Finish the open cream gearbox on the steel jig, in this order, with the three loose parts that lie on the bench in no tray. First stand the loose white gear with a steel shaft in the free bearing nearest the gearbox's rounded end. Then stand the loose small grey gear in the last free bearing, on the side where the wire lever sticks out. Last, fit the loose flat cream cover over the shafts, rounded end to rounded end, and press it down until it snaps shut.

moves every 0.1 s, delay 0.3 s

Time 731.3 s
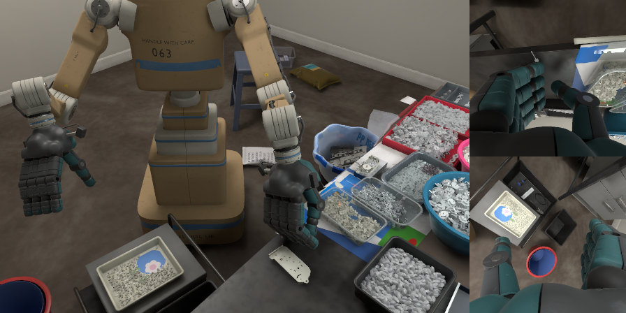C539 R392674426522588457475463411156t500404681i543593684m514593684r486593684l457593684e356663518 L545673392523588458579509561012t500521681i543483683m514483683r486483683l457483683e536644498

hold
Li500497502
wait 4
L498502502
hold
L497502502
hold
L497502502
L497502502
L497502502
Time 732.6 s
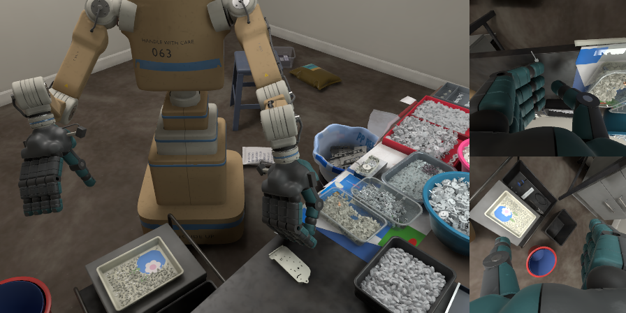C539 R392674426522588457475463411156t500404681i543593684m514593684r486593684l457593684e356663518 L544673392523588458579509561012t500521681i543483683m514483683r486483683l457483683e535644498

L497502503
hold
hold
L499502502i500496502
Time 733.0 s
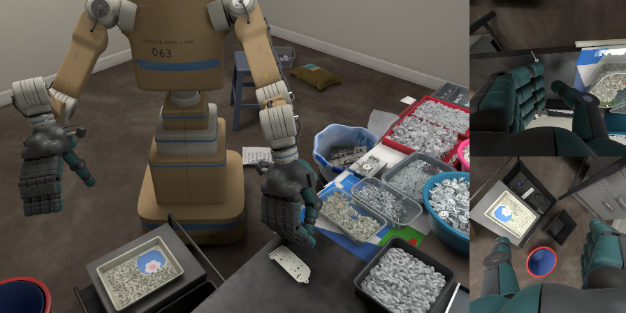C539 R392674426522588457475463411156t500404681i543593684m514593684r486593684l457593684e356663518 L544673392523588458579509561012t500521681i543483683m514483683r486483683l457483683e535645498

Li500496502
Li500496503
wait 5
L499501501
hold
L500501501
hold
L501500501
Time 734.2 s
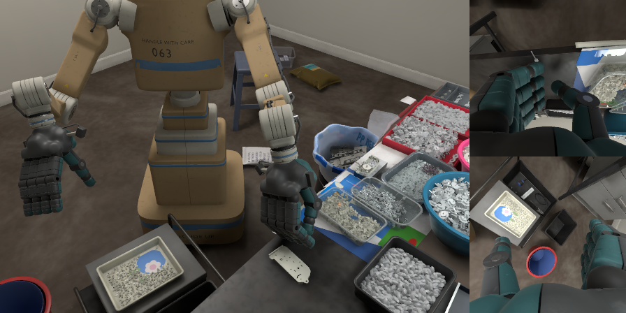C539 R392674426522588457475463411156t500404681i543593684m514593684r486593684l457593684e356663518 L543673392523588458579508561013t500521681i543482683m514482683r486482683l457482683e535645498

L501500500
L502499500
L502498500
L502497500
L503495501
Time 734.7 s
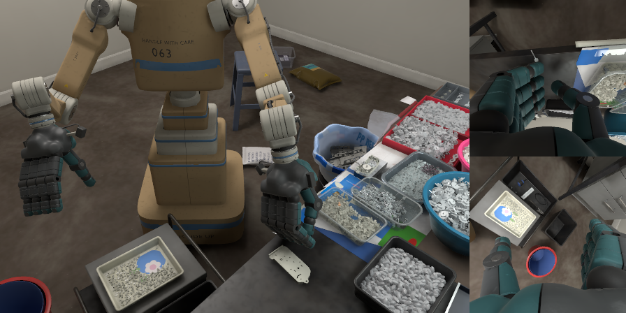C539 R391674426522588457475463411156t500404681i543593684m514593684r486593684l457593684e356663518 L543673392523588458579509561013t500521681i543482684m514482684r486482684l457482684e535644498

L503492501i500498502
L502490501i500500501
L502490502i500501500
hold
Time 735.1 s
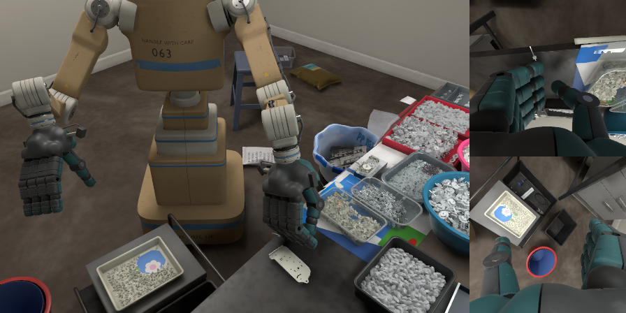C539 R392674426522588457475463411156t500404681i543593684m514593684r486593684l457593684e356663518 L545672392523588458579508561013t500521681i543482684m514482684r486482684l457482684e535644497

L501497501
hold
hold
hold
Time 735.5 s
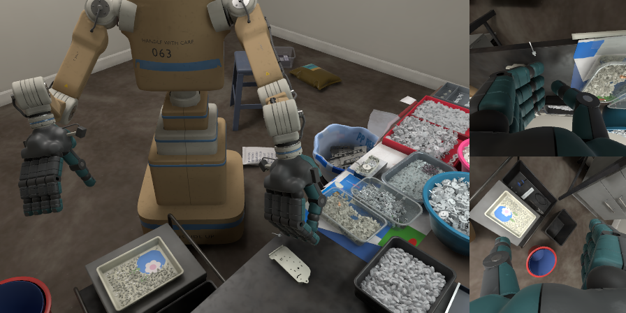C539 R392674426522588457475463411156t500404681i543593684m514593684r486593684l457593684e356663518 L545670392523588458579508561013t500521681i543482683m514482683r486482683l457482683e536643497

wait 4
Lt500498500i500503500m500503500r500503500l500503500
hold
Li500503500m500503500r500503500l500503500
Li500503500m500503500r500503500l500503500
Li500504499m500504499r500504499l500504499
Li500504499m500504499r500504499l500504499
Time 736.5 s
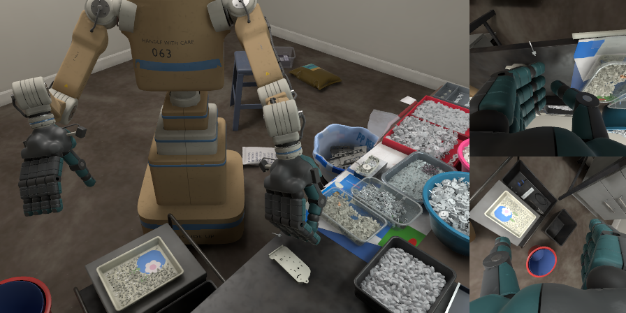C539 R392674426522588457475463411156t500404681i543593684m514593684r486593684l457593684e356663518 L545670392523588458579508561009t500520681i543485683m514485683r486485683l457485683e536642497

Li500504499m500504499r500504499l500504499
hold
hold
L496491506
L491485510500501499500
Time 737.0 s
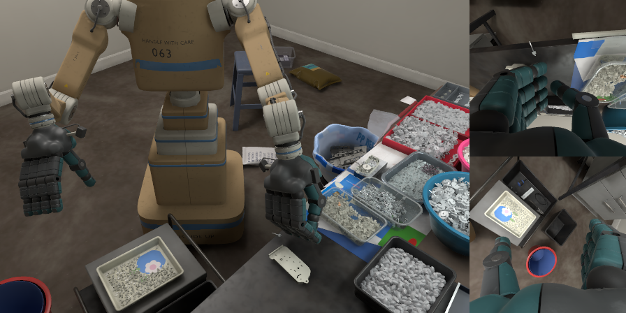C539 R392674426522588457475463411156t500404681i543593684m514593684r486593684l457593684e356663518 L545670392523588458579508561004t500519681i543489683m514489683r486489683l457489683e536642497

L487486511500502495500
L485491511500504491500
L484495510499505489500
L485497510499506487500
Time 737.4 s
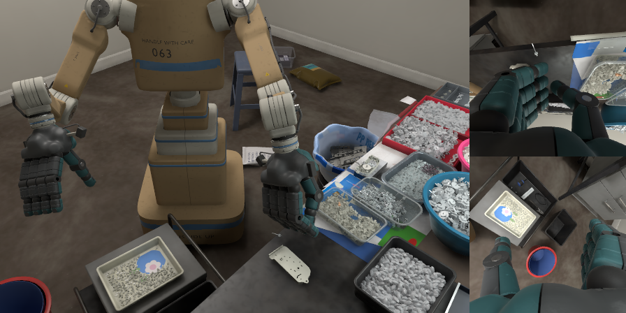C539 R392674426522588457475463411156t500404681i543593684m514593684r486593684l457593684e356663518 L543666394524587458579507560003t500519681i543491682m514491682r486491682l457491682e536643497

L485497510499506486500
L484498510500506487500
L484497510500505487500
L485498510499505487500
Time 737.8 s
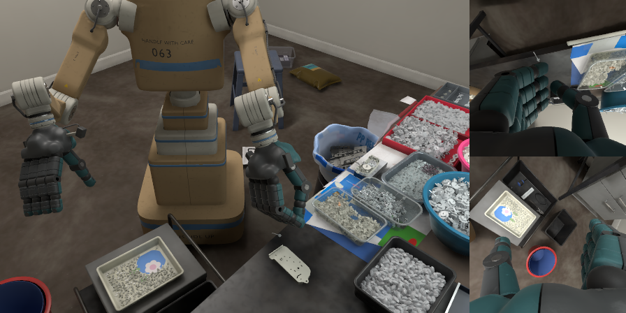C539 R392674426522588457475463411156t500404681i543593684m514593684r486593684l457593684e356663518 L537664398534582454584496554003t500519681i543491682m514491682r486491682l457491682e529650500

L485498510499506486500
L486499510499506486500
L487501508499506487500
L489504507499506487500
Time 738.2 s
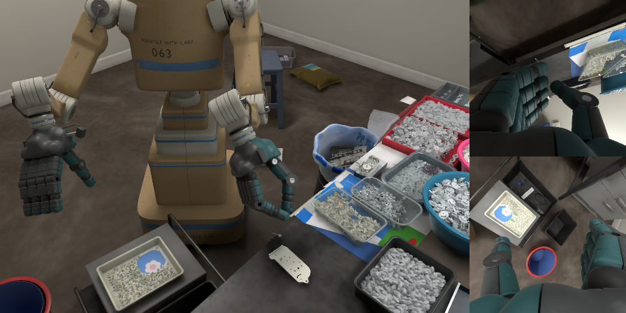C539 R391674426522588457475463411156t500404681i543593684m514593684r486593684l457593684e356663518 L530664402546573449586477546003t500519681i543491682m514491682r486491682l457491682e518658504

L491507506499505487500
L492508506499505487500
L492509506499506486500
L492510505499506486500
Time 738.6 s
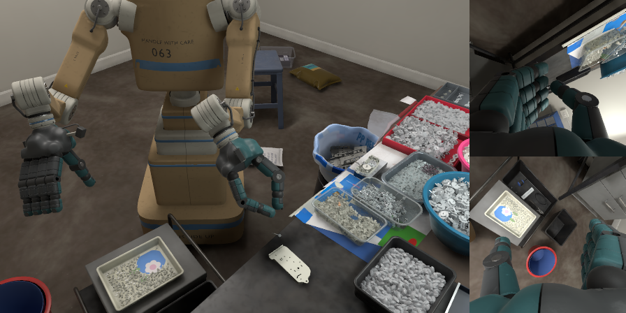C539 R391674426522588457475463411156t500404681i543593684m514593684r486593684l457593684e356663518 L525664405554563444584463539003t500519681i543491682m514491682r486491682l457491682e507665511

L492511505498506487500
L493511505498506487500
L494509505499506488500
L496505503499504492500
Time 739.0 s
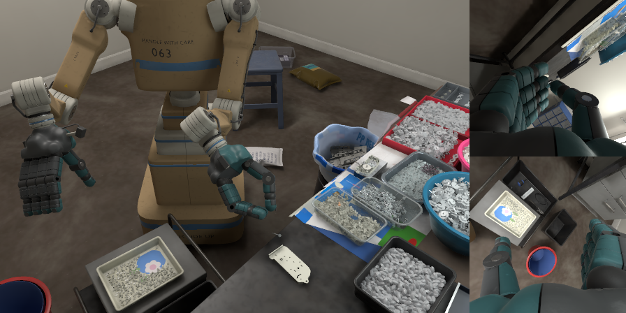C539 R391674426522588457475463411156t500404681i543593684m514593684r486593684l457593684e356663518 L521669407561549438577445532003t500519681i543491682m514491682r486491682l457491682e498671520

hold
hold
hold
hold
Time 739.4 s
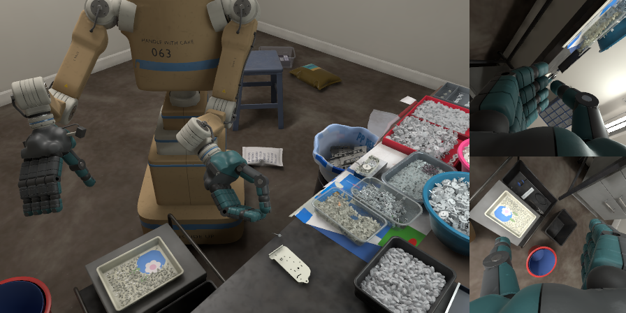C539 R391674426522588457475463411156t500404681i543593684m514593684r486593684l457593684e356663518 L518673408563539433570434528003t500519681i543491682m514491682r486491682l457491682e492676529

hold
L502499501
hold
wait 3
R501494501e503496499 L501500501e502495497
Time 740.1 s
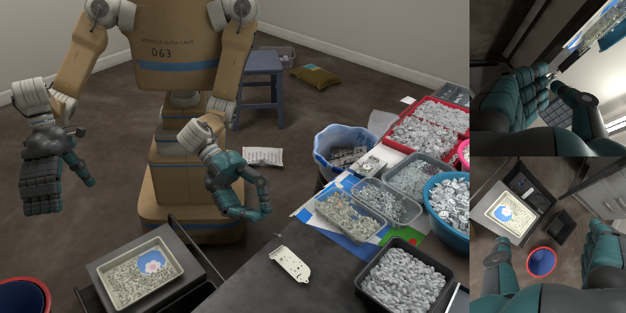C539 R391674426522588457475463411156t500404681i543593684m514593684r486593684l457593684e356663518 L519673408563539433570435528003t500519681i543491682m514491682r486491682l457491682e492676529

R501489501e504491499 Le503490498
R501485501e505487499 Le503486499
R501485501e505486500 L500498502e503485500
R500487501e505488500 Le503486499
R501491501e504492499 L500498501
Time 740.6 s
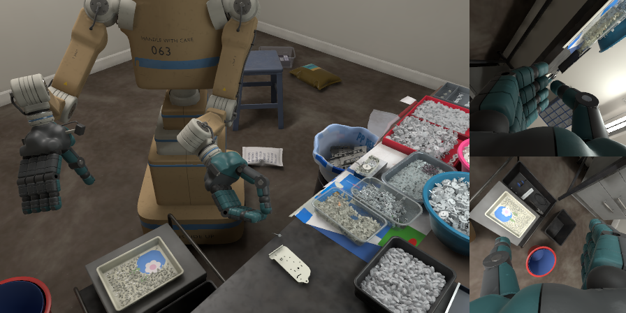C539 R391672426522587457475462411156t500404681i543593684m514593684r486593684l457593684e356661518 L519673408563539433570435528003t500519681i543491682m514491682r486491682l457491682e492674529

R501496501 L501499501
L501499501
R501498501
hold
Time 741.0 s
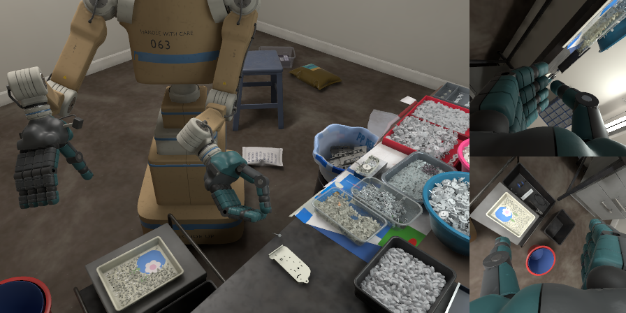C539 R391667426522588457475463411156t500404681i543593684m514593684r486593684l457593684e357656519 L518673408563539433570435528003t500519681i543491682m514491682r486491682l457491682e492669531

hold
R501496501 L501496501
R501491501e503493498 L501491501e502491495
R501482501499500500500e504484499 L501482501e502481495
R501474501e504477499 L500474501e502474495
R500471502e504475497 L501472502e503473495
